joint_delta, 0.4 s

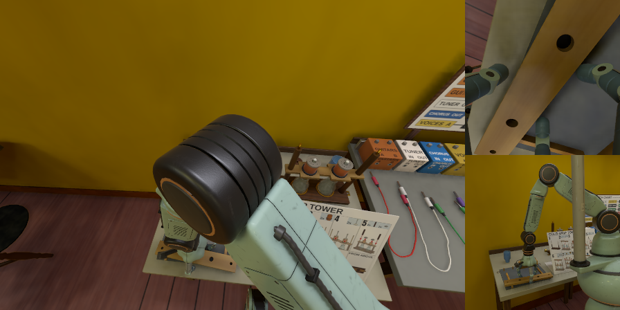R joints -59 43 121 -30 14 92, 177 359 768, 0 0 -100, 100 -8 0, 81, tips 0 -48 146, 42 24 146, -42 24 146. Torso joints 273. Base. Head 6 52. Camera 47 218 1516, 61 6 -79, 10 -99 0

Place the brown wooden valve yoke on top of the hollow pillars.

R500502500494498505477t500513500i489494501m512493500 B500500500
